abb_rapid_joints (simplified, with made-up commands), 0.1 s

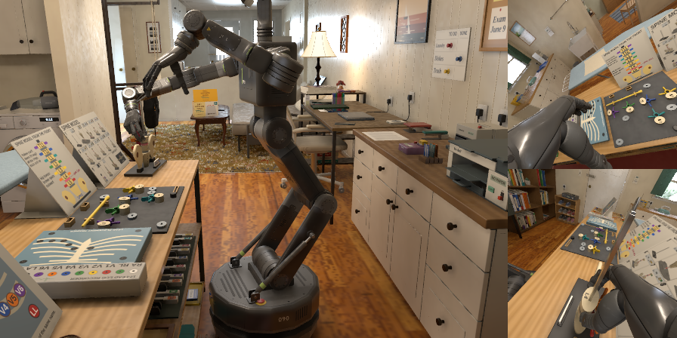R joints 71 45 -85 54 128 -77 -62, 482 -291 919, -36 15 -92, 37 93 1, 45, tips 15 16 125, 25 75 126, 6 77 126, -10 43 56, -22 41 51. L joints 71 74 -44 115 74 -89 35, 422 350 1178, -1 3 -100, -100 0 1, 96, tips 15 12 123, 21 -106 124, 4 -106 125, -13 -107 122, -28 -104 102. Torso joints 366. Base. Camera 554 1690 1297, -28 -92 -27, -96 30 -2
T_ROB_R: MoveAbsJ [71.5,44.8,-85.4,54.3,127.8,-76.5,-61.7], v10, fine, tool0;
T_ROB_R: g_MoveTo 45.2;
T_ROB_R: Set_thumb [14.7,16.1,124.7];
T_ROB_R: Set_index [24.7,75.1,125.6];
T_ROB_R: Set_middle [6.1,77.4,125.8];
T_ROB_R: Set_ring [-10.2,43.3,55.5];
T_ROB_R: Set_little [-21.8,41.4,50.6];
T_ROB_L: MoveAbsJ [70.9,73.5,-44.0,114.6,73.7,-88.8,34.9], v10, fine, tool0;
T_ROB_L: g_MoveTo 96.0;
T_ROB_L: Set_thumb [15.1,12.0,123.1];
T_ROB_L: Set_index [21.1,-105.7,124.2];
T_ROB_L: Set_middle [4.0,-106.2,125.3];
T_ROB_L: Set_ring [-12.5,-106.9,121.6];
T_ROB_L: Set_little [-28.1,-104.4,102.2];
Set_torso [365.7];
Set_base [0.0,0.0,0.0];

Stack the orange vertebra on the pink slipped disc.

T_ROB_R: MoveAbsJ [73.1,44.2,-84.8,52.7,127.5,-78.7,-61.1], v150, fine, tool0;
T_ROB_R: g_MoveTo 52.6;
T_ROB_R: Set_thumb [14.8,11.0,124.7];
T_ROB_R: Set_index [24.7,82.1,125.6];
T_ROB_R: Set_middle [6.1,82.4,125.8];
T_ROB_R: Set_ring [-10.5,42.8,55.6];
T_ROB_R: Set_little [-21.1,40.9,51.1];
T_ROB_L: MoveAbsJ [70.9,73.6,-44.0,114.6,73.7,-88.8,34.9], v10, fine, tool0;
Set_base [0.1,0.1,0.0];
